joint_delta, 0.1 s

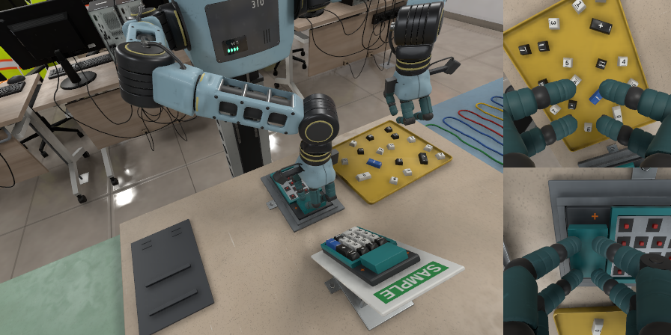R joints 95 13 -111 76 -80 72 60, 513 -34 50, 0 0 -100, -100 0 0, 9, tips 19 -13 130, 19 12 130, -19 12 130, -19 -12 130. L joints 106 53 -108 109 -91 87 33, 470 248 131, 7 16 -98, 93 -37 0, 17, tips 19 17 109, 19 -16 109, -19 -16 109, -19 16 109. Torso joints 698. Base. Camera 817 -248 543, -67 18 -72, 39 91 -13

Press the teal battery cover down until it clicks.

R491497496495496493499505t500498501i500503501m500503501r500497501 L499499500497500499498501t500500500i500500500m500500500r500500500 B500500500
